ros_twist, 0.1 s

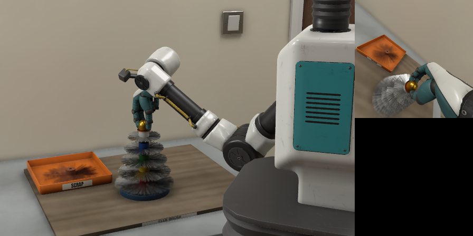R 536 -395 977, 0 1 -100, 71 -70 0, 19, tips 7 30 123, 25 63 125, 7 65 125, -9 41 57, -21 40 52. Base. Camera -97 1001 1468, 34 -89 -29, -93 -36 0

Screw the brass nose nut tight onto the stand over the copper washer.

twist: {linear: {x: 0.000, y: 0.000, z: 0.000}, angular: {x: -0.03, y: -0.02, z: -0.14}}
gripper: {position: 0.005}
thumb: {thumb_x: 0.006, thumb_y: -0.010, thumb_z: 0.000}
index: {index_x: 0.000, index_y: 0.000, index_z: 0.000}
middle: {middle_x: 0.000, middle_y: 0.000, middle_z: 0.000}
ring: {ring_x: 0.000, ring_y: 0.000, ring_z: 0.000}
little: {little_x: 0.000, little_y: 0.000, little_z: 0.000}
cmd_vel: {linear: {x: 0.000, y: 0.000}, angular: {z: 0.00}}
